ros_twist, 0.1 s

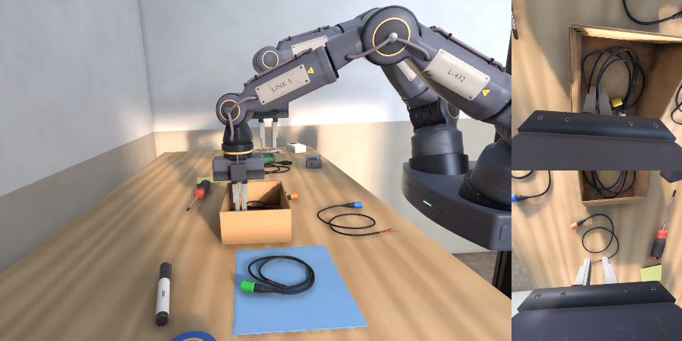R 580 -46 150, 1 0 -100, 99 10 1, 20. L 639 164 36, 0 0 -100, -99 -10 0, 4. Camera 543 812 289, 9 -97 -25, -100 -8 -4

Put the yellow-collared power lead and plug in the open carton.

right_twist: {linear: {x: 0.000, y: 0.000, z: 0.000}, angular: {x: 0.00, y: 0.00, z: 0.00}}
right_gripper: {position: 0.020}
left_twist: {linear: {x: 0.000, y: 0.000, z: 0.000}, angular: {x: 0.00, y: 0.00, z: 0.00}}
left_gripper: {position: 0.021}
